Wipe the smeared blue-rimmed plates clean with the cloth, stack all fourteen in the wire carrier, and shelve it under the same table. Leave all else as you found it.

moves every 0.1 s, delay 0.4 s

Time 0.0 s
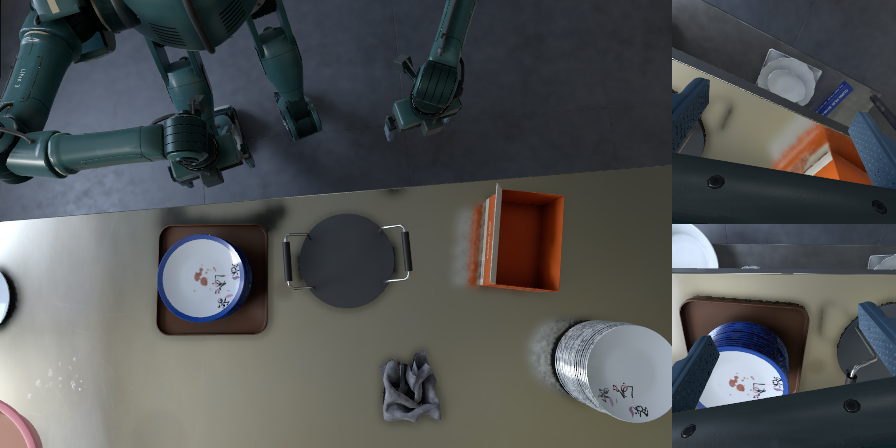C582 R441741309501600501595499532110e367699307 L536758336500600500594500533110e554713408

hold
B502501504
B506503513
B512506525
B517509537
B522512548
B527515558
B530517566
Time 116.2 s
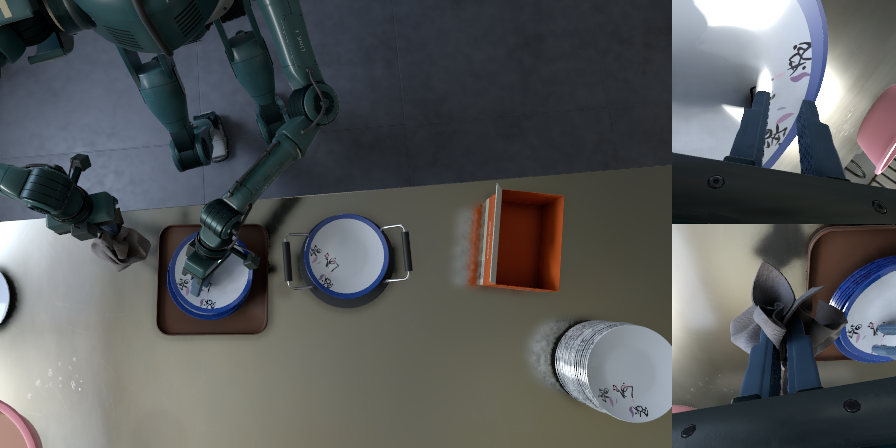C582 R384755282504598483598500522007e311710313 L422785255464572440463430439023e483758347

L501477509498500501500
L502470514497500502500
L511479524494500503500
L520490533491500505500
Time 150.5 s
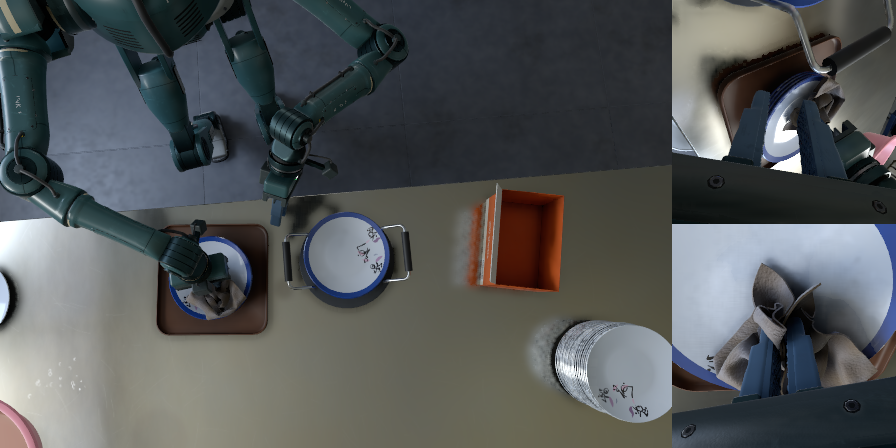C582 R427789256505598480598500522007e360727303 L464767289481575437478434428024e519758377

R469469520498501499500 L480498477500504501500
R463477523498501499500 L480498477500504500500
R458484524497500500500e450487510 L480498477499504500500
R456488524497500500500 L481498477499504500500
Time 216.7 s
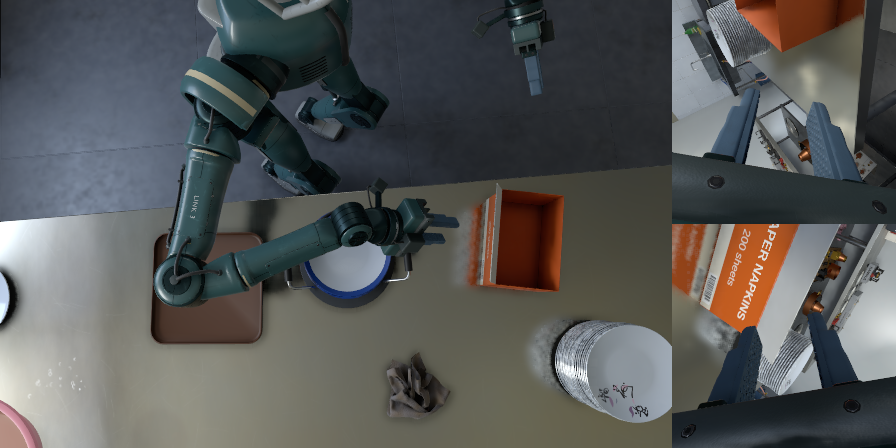C582 R550749284587549504540426555038e432724256 L593747351530546416535576554039e567770452

R500500499
B499500497
B499502490
B499505480
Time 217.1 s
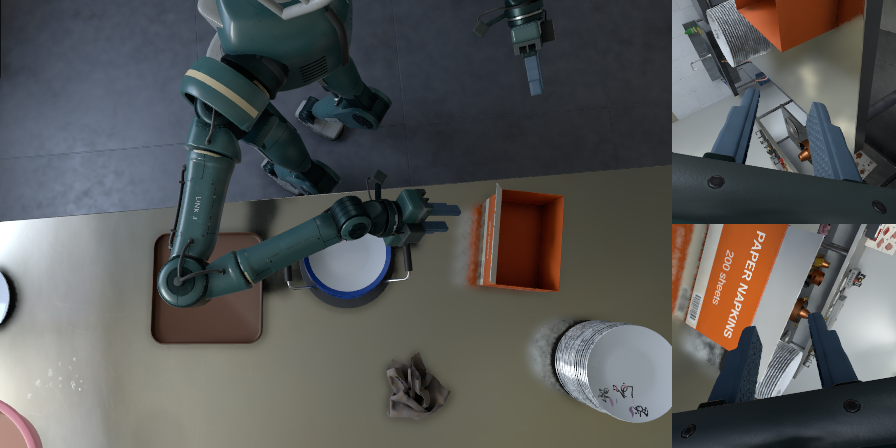C582 R551748288589545507535423554038e433725256 L593747351530546416535576554039e567770452

B499507470
B498509461
R500500500 B498511452
B498513444
B497514436
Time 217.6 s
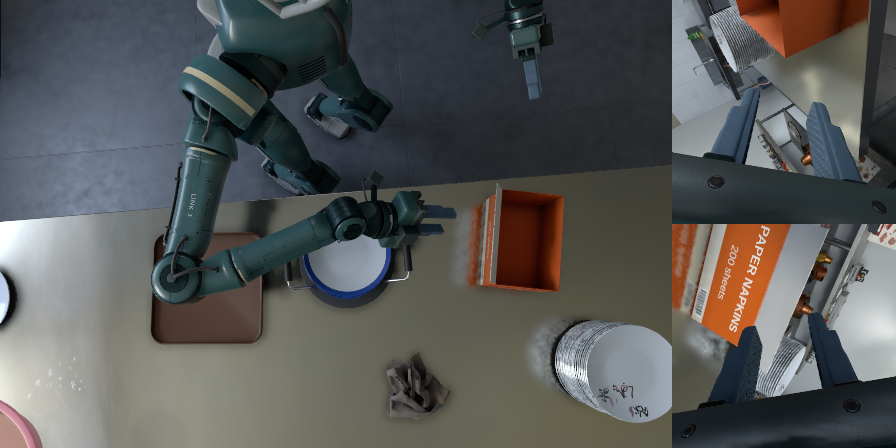C582 R548748286589545504537423553038e429725258 L592747348527546415536576553039e569770450

B497516430
B497517426
B497517424
B497518423
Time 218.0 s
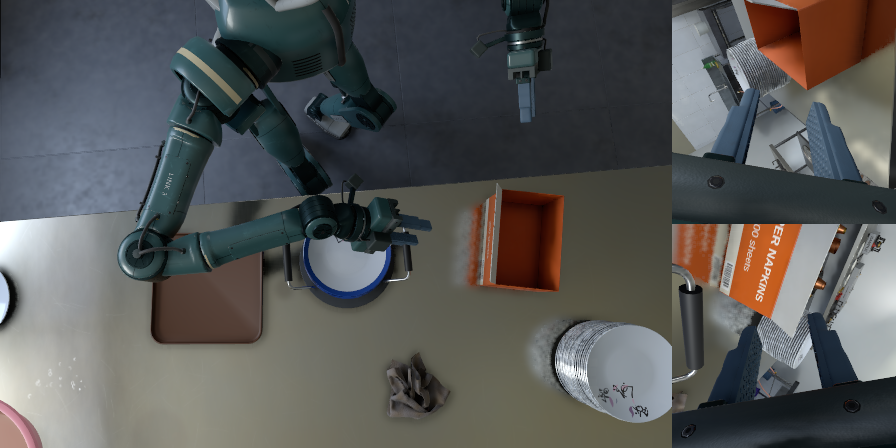C582 R535748280589545492544423547038e413725269 L587747334515546412544576548039e579770439

B497518422
B497518422
B497517426
B497516429
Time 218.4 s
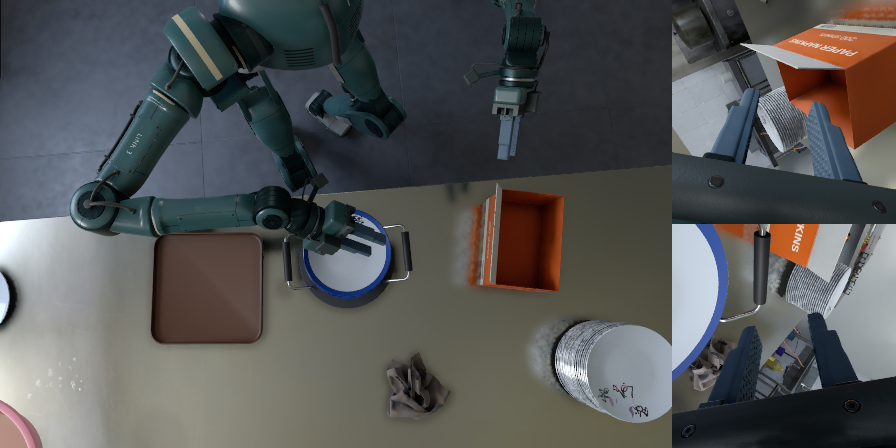C582 R512748274585546472553423536038e391725291 L575747315495546411553576537039e590770419

B498515435
B498513441
B498511449
B498510457
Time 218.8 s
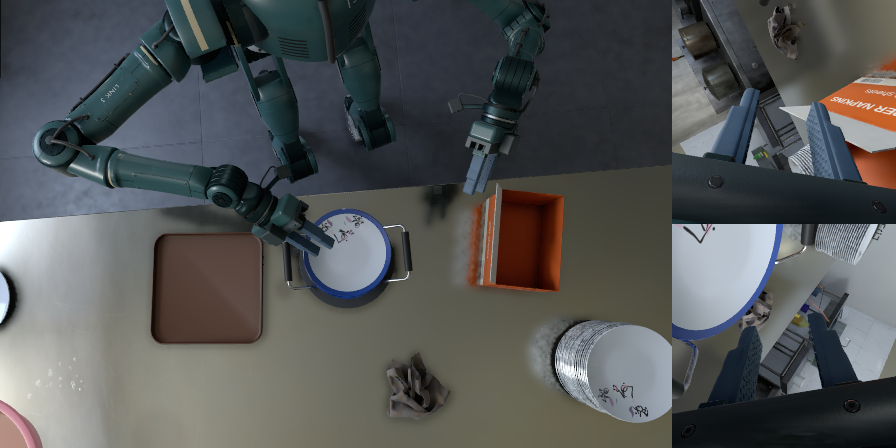C582 R488748273576545453560423522038e373725318 L558747299474546415560576523039e598770396

B498508467
B499505476
B499503486
hold
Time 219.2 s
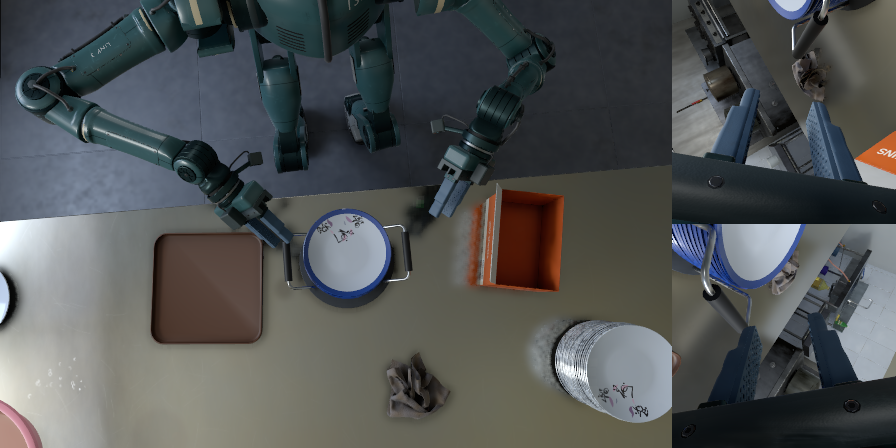C582 R469748277566545440563423511038e365725342 L543747289459546421563576512039e599770377

hold
hold
hold
hold
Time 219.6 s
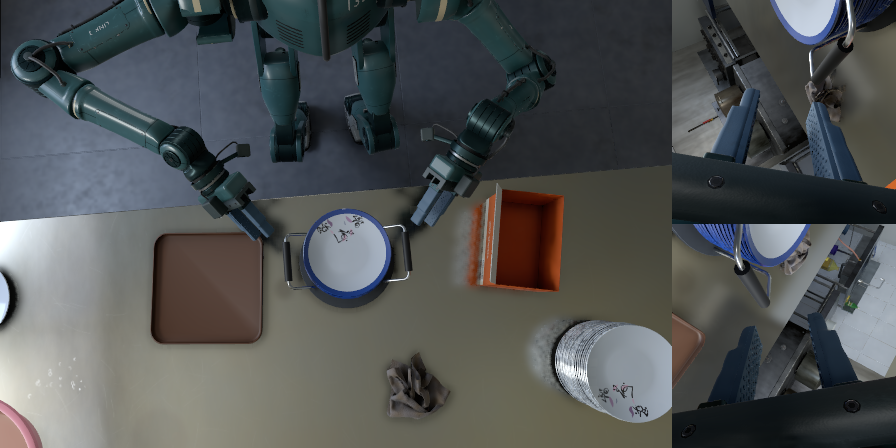C582 R461748279561545435564423506038e362725352 L536747285453546425564576507039e599770369

R500505500 L500507500
R500511499 L500516499
R500517499 L500525498
R500519499 L500530498
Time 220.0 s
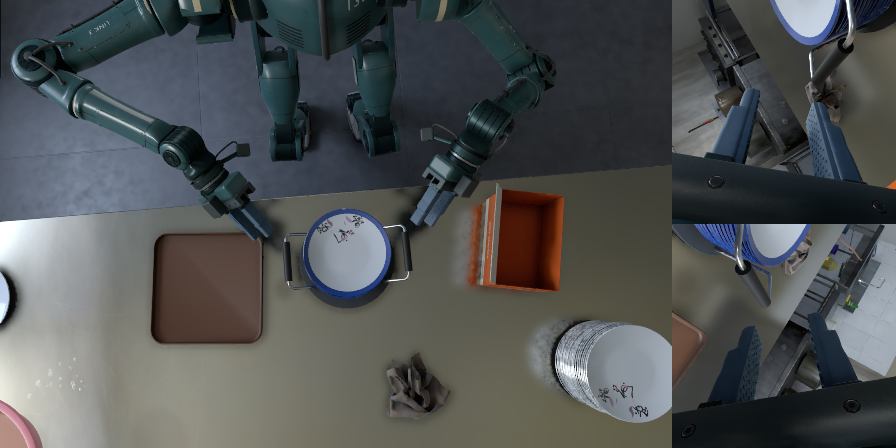C582 R461748279561546435564423506038e362725352 L536747286453546425564576507039e599770369

R500517499 L500526499
R500512499 L500518499499500500500
R500506500 L500509500
L500503500
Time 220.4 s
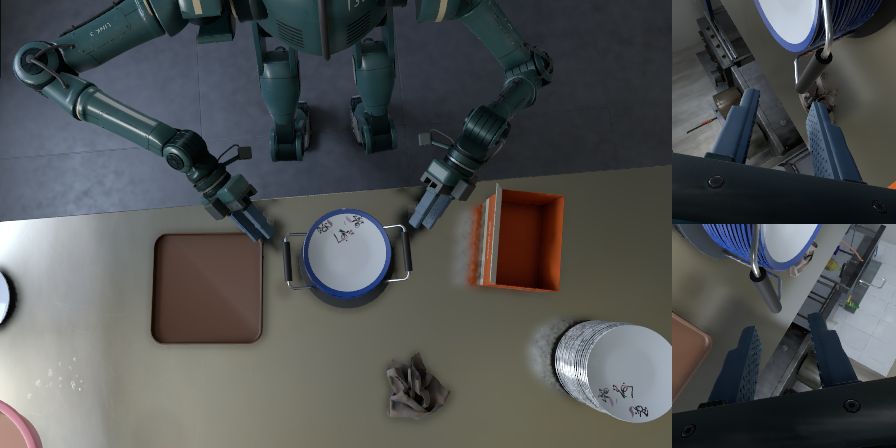C582 R461754279561546435564423506038e362727352 L536755285453546425564576507039e599773373

R500500500
hold
hold
hold
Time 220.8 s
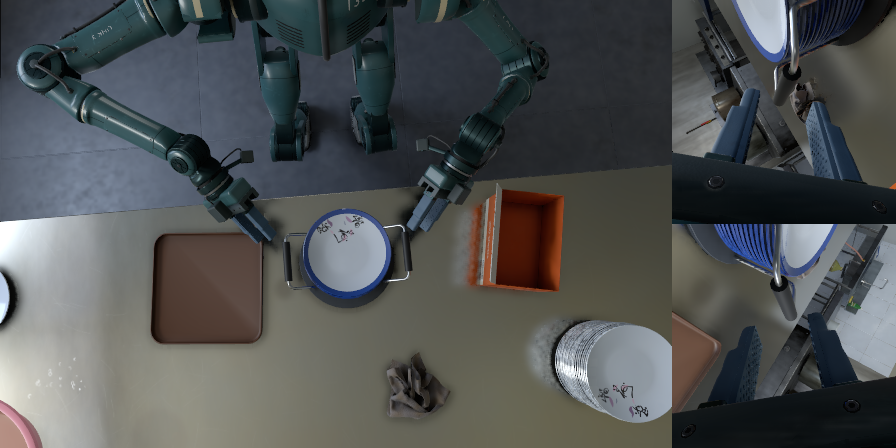C582 R461758279561546435564423506038e363729352 L536762285453545424564577506039e598777378

hold
R500499499
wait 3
R505504495 L497503494
R511508490 L493507488
R516512484499500500500 L490511481
R520514481 L488512477
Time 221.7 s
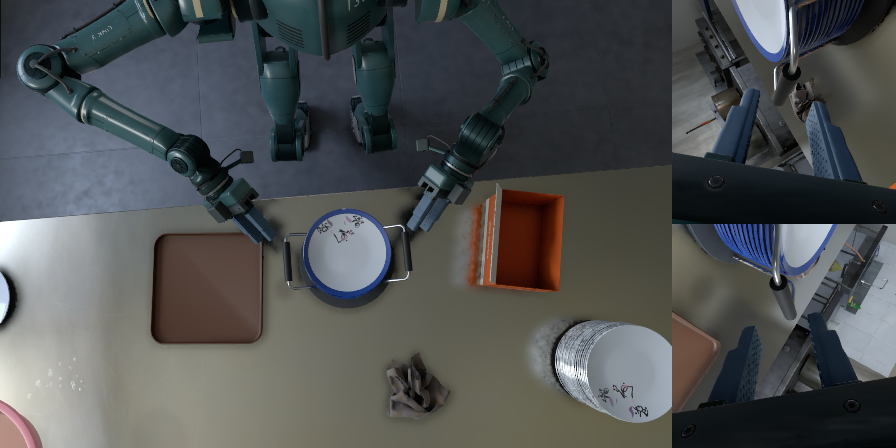C582 R461758278561546435564423506038e363729352 L536762285453545424564576506039e598777378

R519514482 L488512478
R515511485 L491510482
R512509487 L491509485
R512508488 L491508486
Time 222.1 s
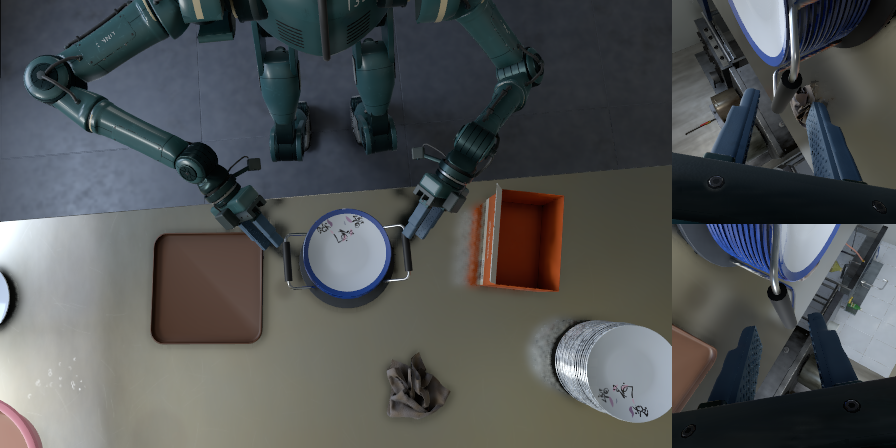C582 R465761274561545435564423506038e366731346 L533764280453545424564576506039e595778374

R511508489 L492508488
R509507491 L494506490
R504504494 L496503494
R501501498
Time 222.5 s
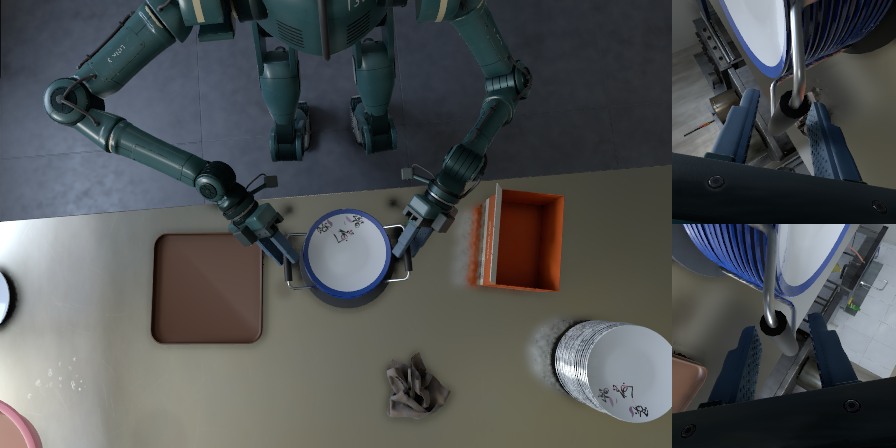C582 R472766267561545434564423506038e373735338 L529769271453545424564576506039e589780369

hold
R500500501500499500462 L500500501501500500462
R500500500
hold
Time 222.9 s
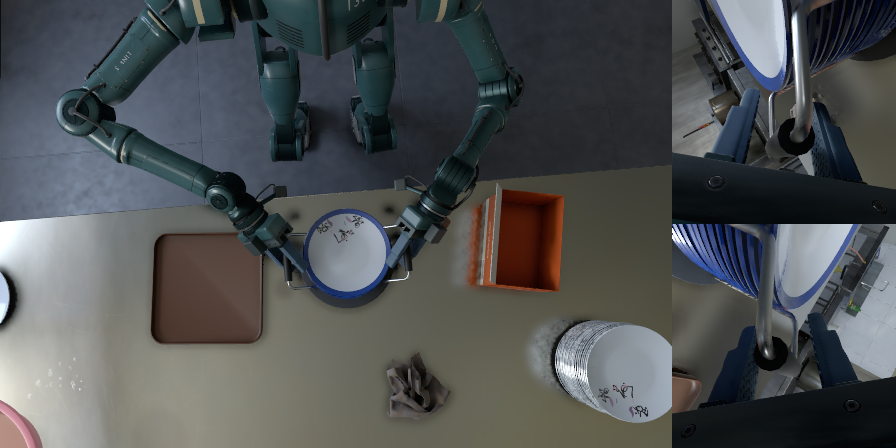C582 R476769263561545434564423506038e377737335 L526772267453545424564576506039e586781366

hold
hold
hold
hold
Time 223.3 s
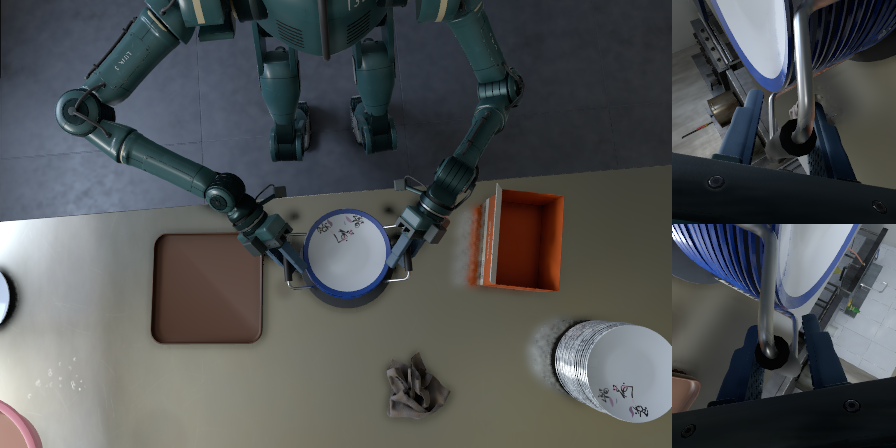C582 R476769263561545435564423507025e377737335 L526772267453546425564576507028e586781365

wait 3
R501499501
hold
hold
R503493501e501493498 L498493500
R505487501 L496487500
R507477501499500500500 L494477500
R508468503 L492468502
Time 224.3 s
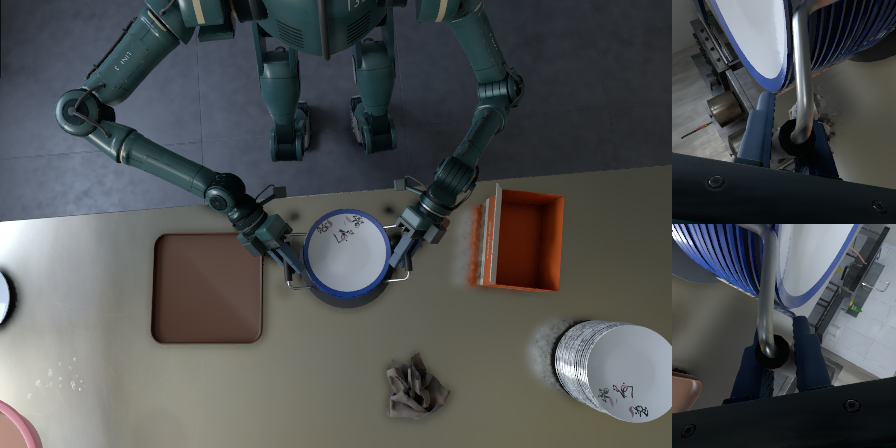C582 R476769263561545435564423506016e377737335 L526772267453546425564576507016e586781365

R508463510 L491464509
R507468518 L490469517498499501500
R506475527 L489478526
R506482534 L489485533
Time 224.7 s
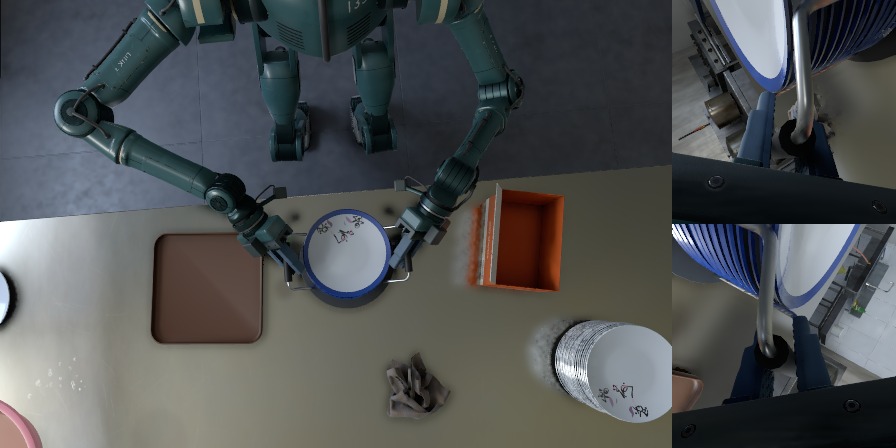C582 R476768263560547435565424504016e377734334 L526771267453548426565576508016e586780364

R506486535 L488489534
R506487531498498498500 L489489530
R506488524 L489490523
R507489517 L490491516
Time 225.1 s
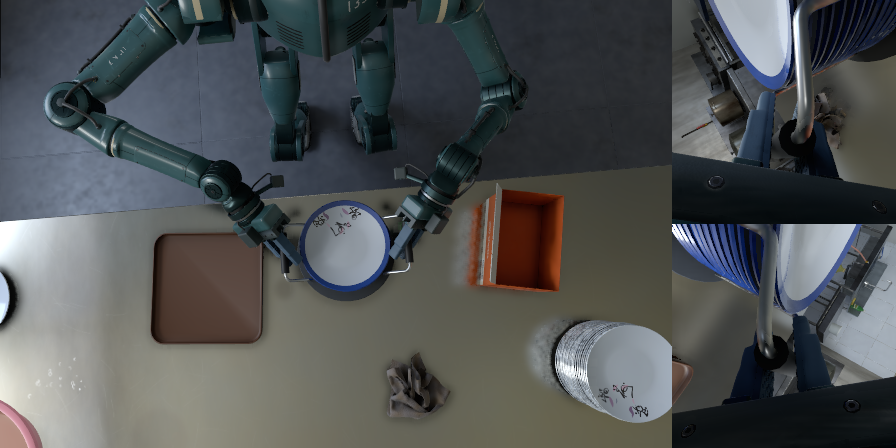C582 R475760269560547435565424505016e374731336 L525762273454547425564576508016e587779364

R509489510 L492491509
R509489506
hold
hold
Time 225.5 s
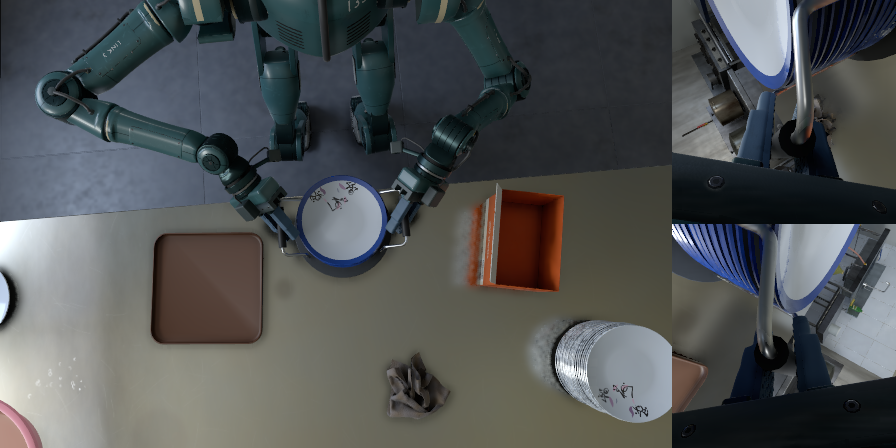C582 R474759280560547435565424505016e370732342 L524762285454547425564576508016e589781370

R509489504 B497499500
B488498500
B474496500
B461494500
B451492500
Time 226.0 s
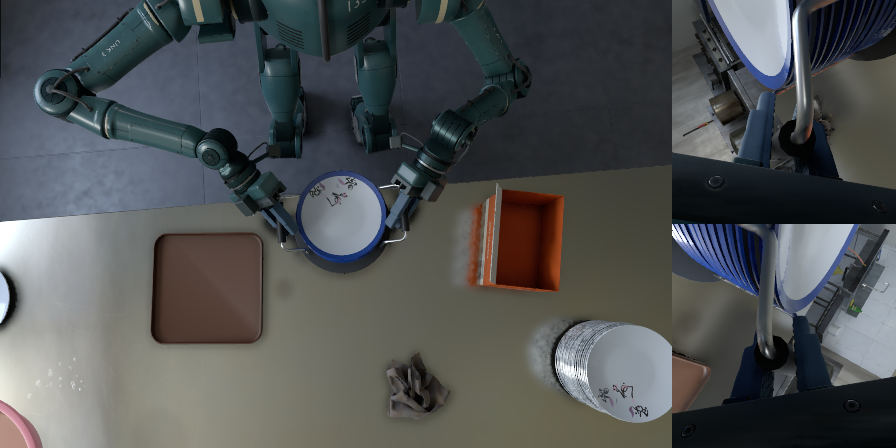C582 R473759282560547435565424505016e369732342 L524762286454547424564576508016e590781371

B445491500
B441490500
L492490503 B440490500
B443490500
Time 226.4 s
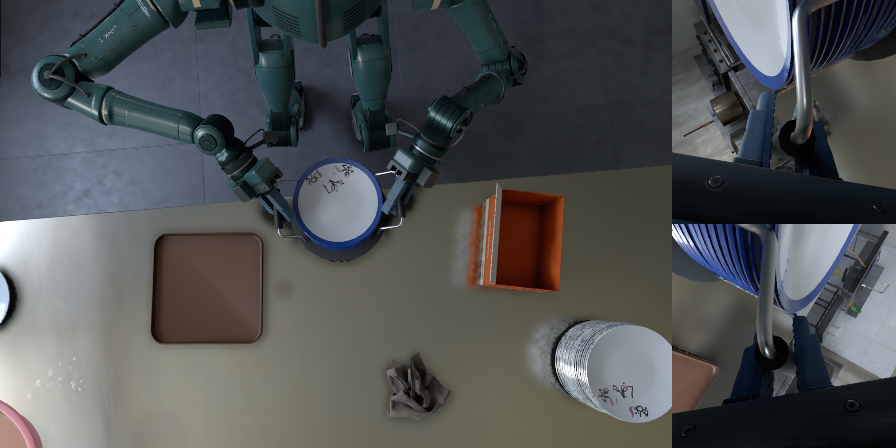C582 R471759291560547435565424505016e367732352 L521762296454547424564576508016e587781381

B449491500
B458493500
B469495500
B482497500
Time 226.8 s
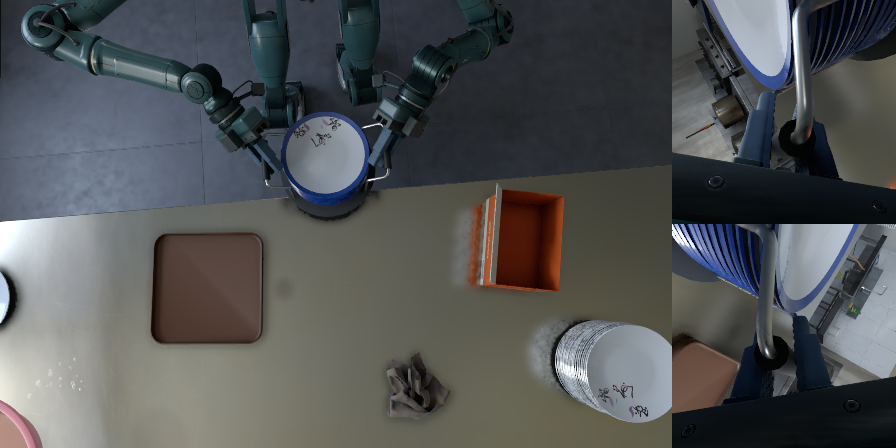C582 R464759317560547435565424505016e360732377 L514762321454547424564576508016e580781406

hold
hold
hold
hold
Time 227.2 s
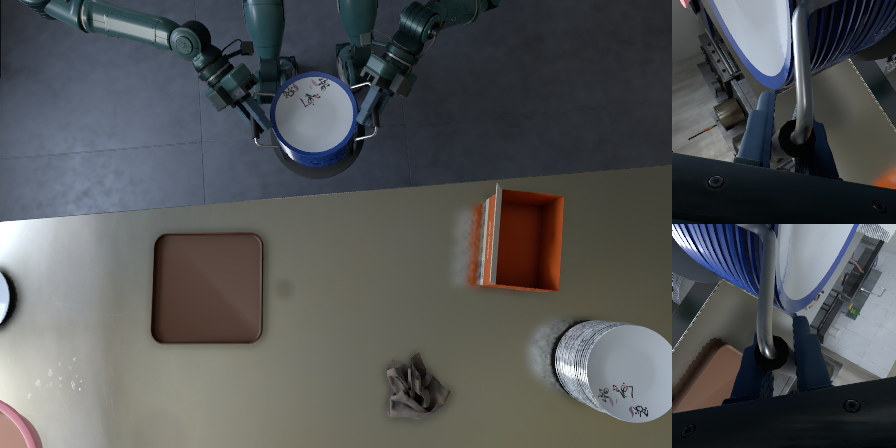C582 R459759336560547435565424505016e354732396 L509762340454547425564576508016e575781425

hold
hold
hold
R509489504
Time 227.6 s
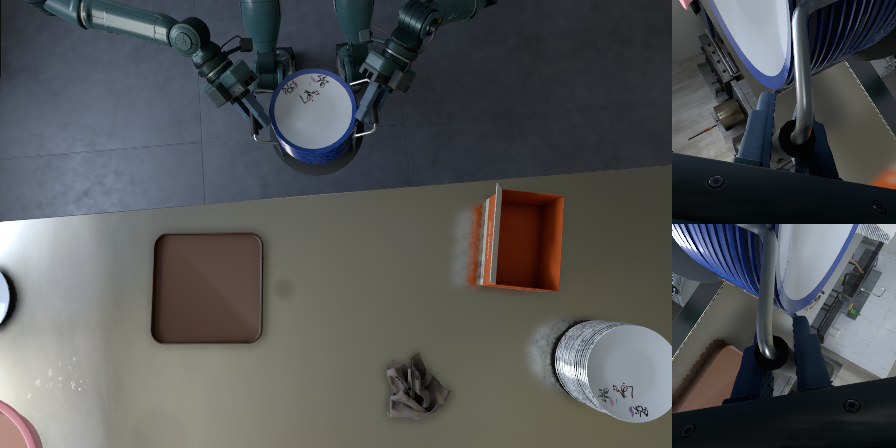C582 R458759337560547435565424505016e354732397 L508762341454547425564576508016e575781426

R509491504 L492493503
R509496504e504506495 L492498502e495507493
R509501504e504511495 L492503502e495513492
R509504504e504515495 L492506502e496516491
R509507504e504517495 L492508503e496518492
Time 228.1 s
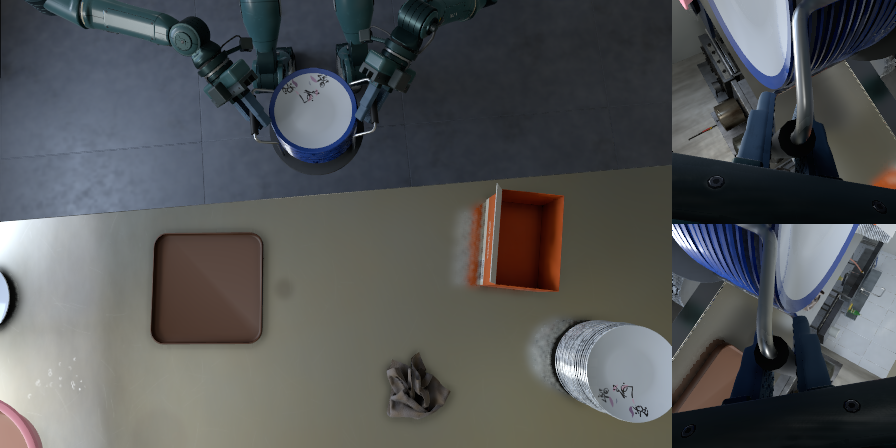C582 R458759337560547435565424505016e354732397 L508762341454547424564576508016e575781426

R509511504e504520495 L492512503e496520494
R509515504e504522495 L492516502e496522497
R509512504e504520495 L492514502e496521495
R509510504e504519495 L492512503e496520494
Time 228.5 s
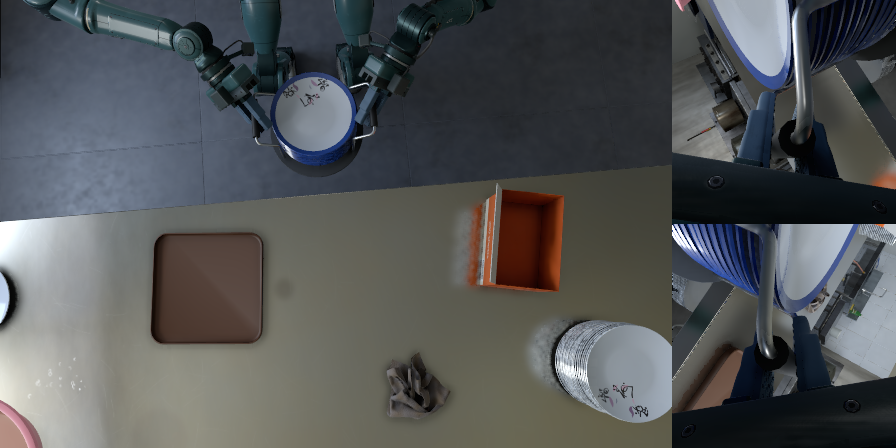C582 R458765337560547435565424505016e354737397 L508768341454547424564576508016e574786426

R509507504e504518495 L492508503e496519492
R509507504e504518495 L492509502e496519492
R509508504e504518494 L492510502e496519493
R509508504e504518494 L493510502e496519493
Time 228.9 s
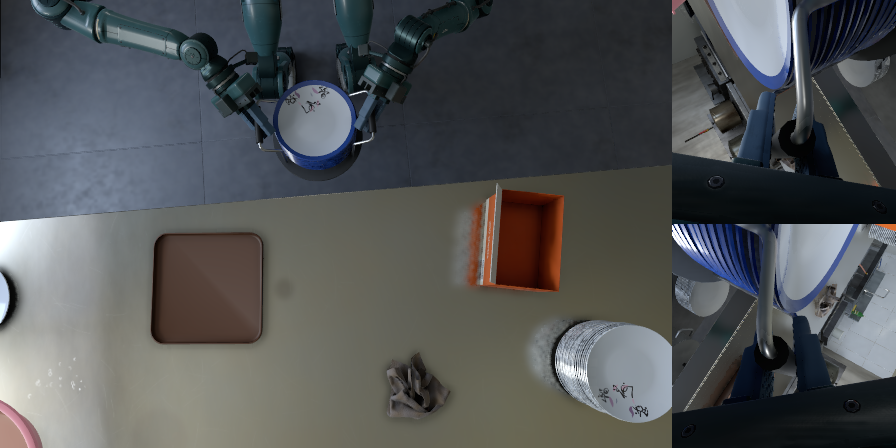C582 R458776337560547435565424505016e354747397 L508779341454547424564576508016e574796427

R510509504e504519494 L493510503e496520493
R509508504e504518494 L493509502e496520492
R509509504e504519495 L492511502e496520493
R509508504e504518495 L492510502e496519493
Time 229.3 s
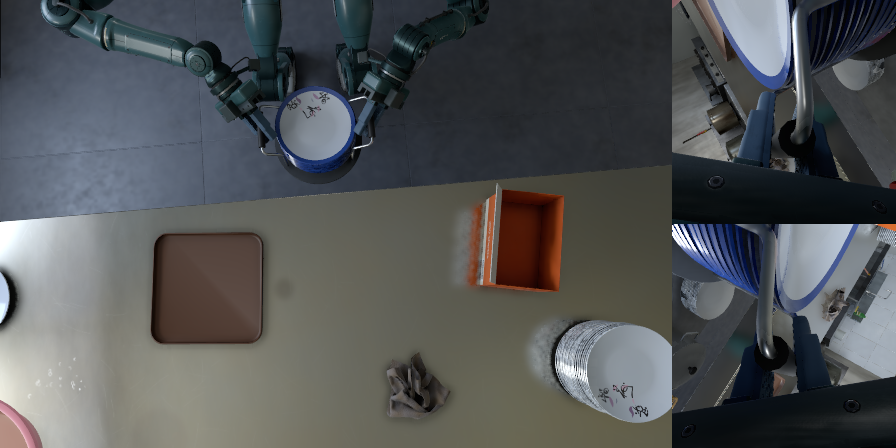C582 R458785337560547435565424505016e354756397 L508787341454547424564576508016e574804427

R509508504e504518495 L492509502e496519493
R509507504e504517495 L492508502e496518492
R509508504e504518495 L492510502e496519493
R509508504e504518494 L492510502e496520493
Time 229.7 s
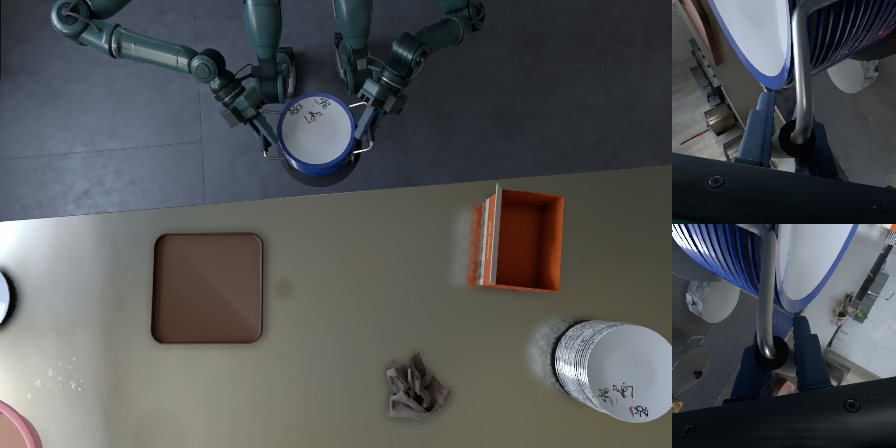C582 R458794337560547435565424505016e354765397 L508796341454547425564576508016e575813427

R510509504e504518494 L493510502e496520493
R510509503e504518494 L493510502e496520493
R509509503e504519495 L492510502e496520493
R509508504e504518495 L492510502e495520493
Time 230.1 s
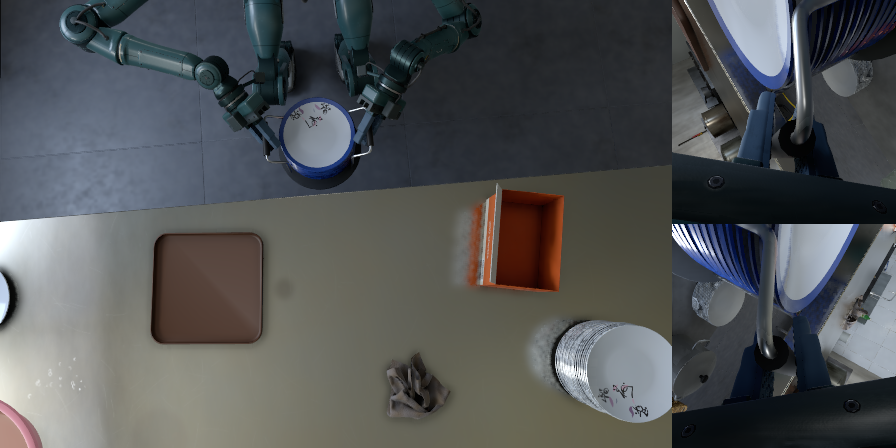C582 R458802337560547435565424505016e354773398 L508805341454547425564576508016e575822427

R509507504e504517495 L492509502e496519493
R509507504e504518495 L492509502e496519493
R509508503e504518495 L492509502e496519493
R509508503e504518495 L492510502e496519493
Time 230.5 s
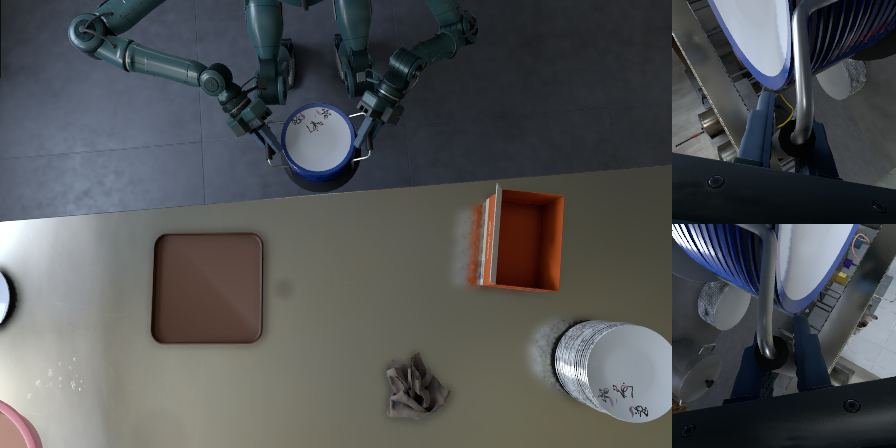C582 R458811337560547435565424505016e354782397 L508814341454547424564576508016e575831427

R509508503e504518495 L492510502e496519493
R509507504e504517495 L492509502e496518492
R509504504e504516494 L493506502e496518490
R510500503e504513494 L493502502e496516488
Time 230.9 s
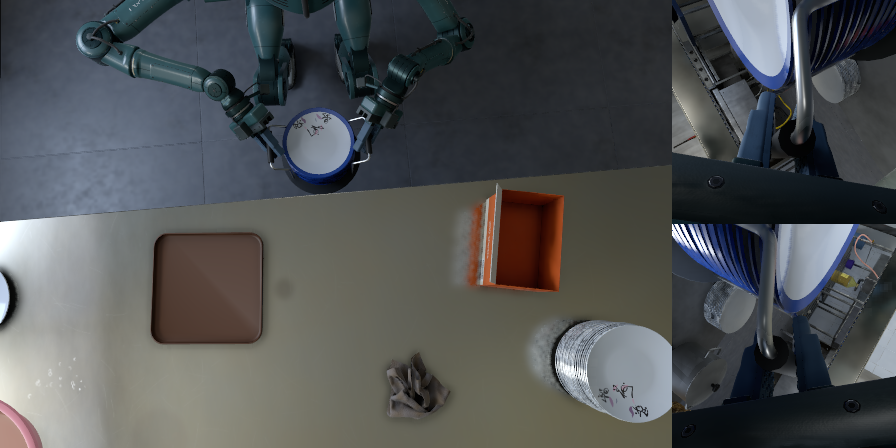C582 R458820337560547435565424505016e354791397 L508823341454547424564576508016e574840427

R509495503e504508494 L493497501e496509490
R509491503
L492490502
L492491502
